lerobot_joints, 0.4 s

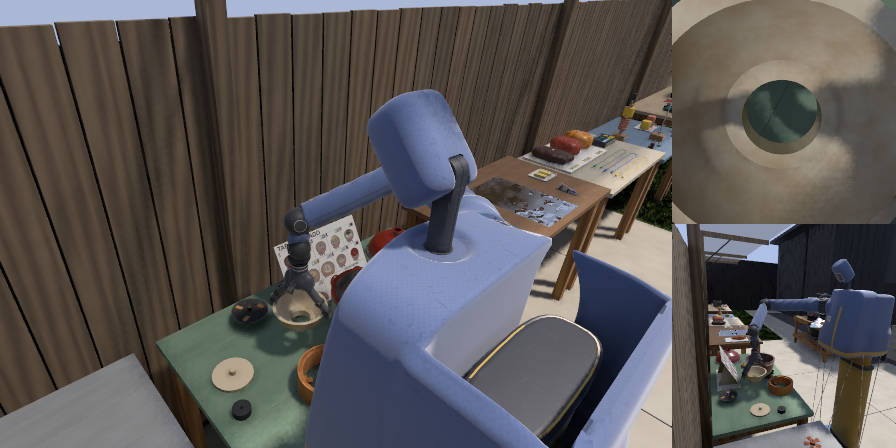R joints 88 42 -113 105 -67 -8 129, 699 -240 156, -1 0 -100, 91 40 0, 152, tips 0 -110 164, 15 106 168, -15 107 168. Torso joints 856. Base. Camera -228 479 1211, 62 -59 -51, -67 -74 3
{"j1.pos": 87.6, "j2.pos": 41.6, "j3.pos": -112.7, "j4.pos": 105.3, "j5.pos": -67.2, "j6.pos": -8.1, "j7.pos": 128.7, "grip.pos": 100, "thumb_x.pos": 0.0, "thumb_y.pos": -109.7, "thumb_z.pos": 164.4, "index_x.pos": 15.2, "index_y.pos": 105.8, "index_z.pos": 168.4, "middle_x.pos": -15.2, "middle_y.pos": 106.6, "middle_z.pos": 167.7, "t1.pos": 855.9, "forward.pos": 0.0, "left.pos": 0.0, "turn_left.pos": 0.0}

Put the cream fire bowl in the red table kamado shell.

{"j1.pos": 88.3, "j2.pos": 41.8, "j3.pos": -112.2, "j4.pos": 105.9, "j5.pos": -68.0, "j6.pos": -7.6, "j7.pos": 129.1, "grip.pos": 100, "thumb_x.pos": 0.0, "thumb_y.pos": -84.7, "thumb_z.pos": 176.7, "index_x.pos": 15.2, "index_y.pos": 85.4, "index_z.pos": 177.9, "middle_x.pos": -15.2, "middle_y.pos": 85.9, "middle_z.pos": 177.6, "t1.pos": 856.2, "forward.pos": -0.1, "left.pos": -0.1, "turn_left.pos": 0.0}
